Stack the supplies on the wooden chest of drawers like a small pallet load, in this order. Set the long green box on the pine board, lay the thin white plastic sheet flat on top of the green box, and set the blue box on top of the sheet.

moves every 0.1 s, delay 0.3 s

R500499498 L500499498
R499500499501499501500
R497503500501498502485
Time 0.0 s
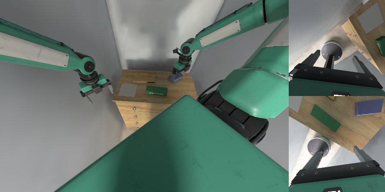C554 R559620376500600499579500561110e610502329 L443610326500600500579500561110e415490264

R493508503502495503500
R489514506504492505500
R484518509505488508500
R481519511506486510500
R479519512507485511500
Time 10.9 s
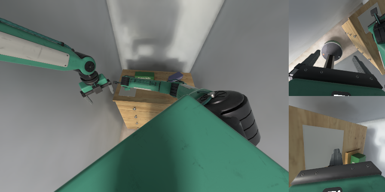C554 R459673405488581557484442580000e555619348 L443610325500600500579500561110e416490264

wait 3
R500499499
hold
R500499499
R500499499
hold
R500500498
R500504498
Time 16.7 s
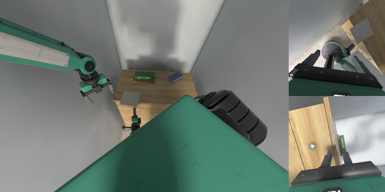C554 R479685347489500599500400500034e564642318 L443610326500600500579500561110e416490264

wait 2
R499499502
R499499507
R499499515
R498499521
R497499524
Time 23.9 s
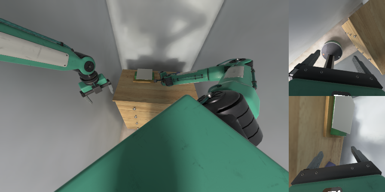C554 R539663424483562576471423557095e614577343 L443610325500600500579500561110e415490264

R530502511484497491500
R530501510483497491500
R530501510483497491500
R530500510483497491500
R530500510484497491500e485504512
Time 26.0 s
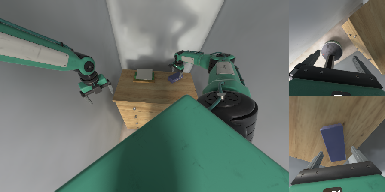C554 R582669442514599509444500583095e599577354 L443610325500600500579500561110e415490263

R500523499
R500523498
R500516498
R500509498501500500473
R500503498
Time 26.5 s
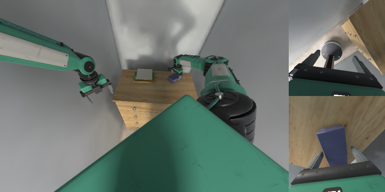C554 R583679442514599509445500584095e595582355 L443610325500600500579500561110e415490263

R500501498
hold
hold
hold
hold
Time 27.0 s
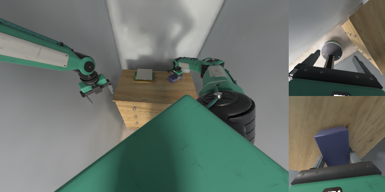C554 R583683442514599510445500584069e593585355 L443610325500600500579500561110e415490263

R499499499500500500500
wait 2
R500499498
hold
R500496498
R500490498
R500478498
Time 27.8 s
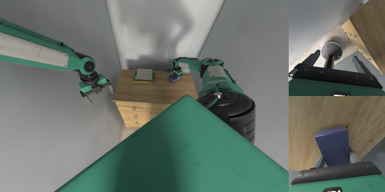C554 R583683442514599509445500584069e592586355 L443610325500600500579500561110e415490263

R499465498e511481500
R497453498
R491446498500502500500
R479452498500505500500
R462467498500508500500
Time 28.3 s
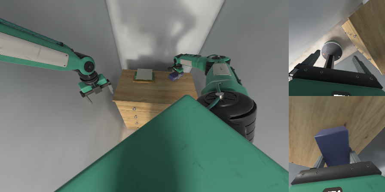C554 R582674442514599509445500584069e596581354 L443610325500600499579500561110e415489263

R448482499500510500500
R442492499500512500500
R442497499500513500500
R443498498500512500500e461507517
R443497497500512500500
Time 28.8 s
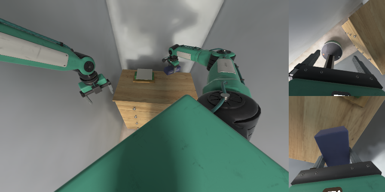C554 R565656442515599508456500590069e597574356 L442610325500600500579500561110e414490263

R443496498500512501500
R442498498500512501500
R442498498500512500500
R442498498500512500500
R442497498500513500500
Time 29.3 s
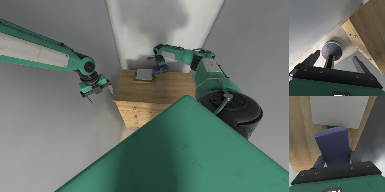C554 R535657442516599504478500598069e579578363 L443610325500600500579500561110e415490263

R447499498501512500500
R455502497501509500500
R470505497500506500500
R486508498500503500500
R497508498
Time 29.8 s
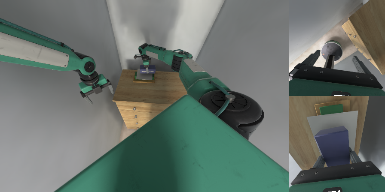C554 R506657442517599500500500600069e553582367 L443610325500600499579500561110e416490263

hold
hold
hold
hold
hold
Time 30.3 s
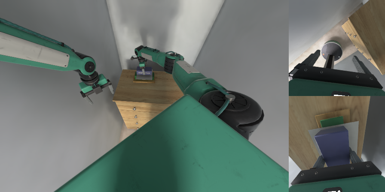C554 R500661442517599499504500600069e542584366 L443610325500600499579500561110e416489263

hold
R500497497
hold
hold
hold
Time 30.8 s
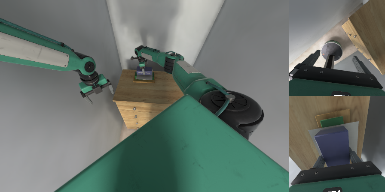C554 R500661442517599499504500600069e543584366 L443610325500600500579500561110e416490263

R500499497
R500502497
R500506497
R501509497
R501508497
R500506497500500500527
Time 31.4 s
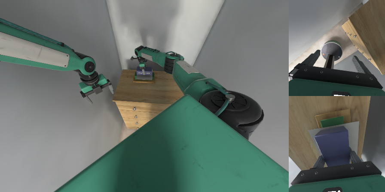C554 R500662441517599499504500600069e542585366 L443610325500600500579500561110e416490263

hold
hold
hold
hold
hold
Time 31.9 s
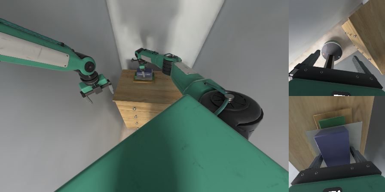C554 R500667441517599499504500600096e540587366 L443610325500600500579500561110e416490263

R500492498
R499484498e499491503
R498472497e505485505
R496463495
R493457484
R490459471
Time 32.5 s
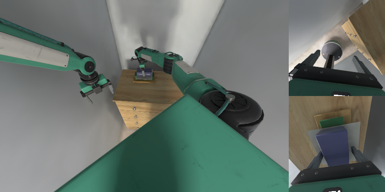C554 R500662442517599499504500600096e541585366 L443610325500600499579500561110e416489263

R490466464
R490475464
R492484472
R494490482
R497495490
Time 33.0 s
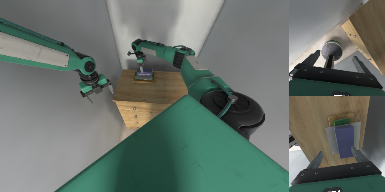C554 R496644430517599500504499600096e555577368 L443610325500600500579500561110e415489263

hold
hold
hold
hold
hold
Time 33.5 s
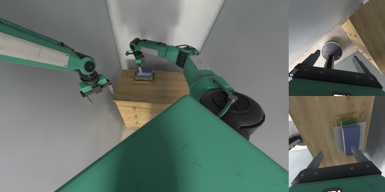C554 R494640424517599499504500600096e559576368 L443610325500600499579500561110e416490263

hold
hold
hold
hold
hold
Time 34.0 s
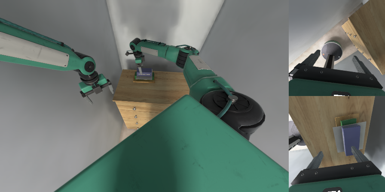C554 R494640424517599499504500600096e559576368 L443610325500600500579500561110e416489263

hold
hold
hold
hold
hold
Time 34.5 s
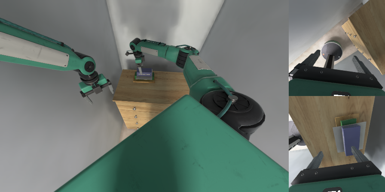C554 R494640424517599499504500600096e559576368 L443610325500600500579500561110e416490263

done
